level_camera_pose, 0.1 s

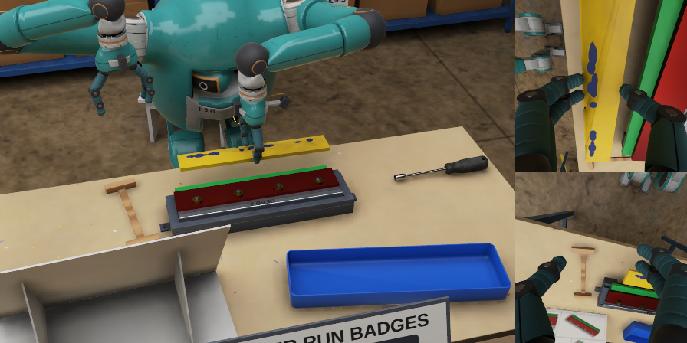R -304 834 1278, 1 100 0, 86 -1 51, 90, tips 0 -54 145, 12 53 146, -12 53 146. L -15 944 1248, 0 100 2, 23 2 -97, 44, tips 0 32 145, 12 -29 146, -12 -29 147. Base. Camera 1021, 0 63 78, 100 1 0
R424709570501600500586499551090t500500500i500500500m500500500 L496736562500600502523502403044t500500500i500500500m500500500 B500500500

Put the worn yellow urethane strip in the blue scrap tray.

L505730558500600502520502402030t500478494i500517496m500517496
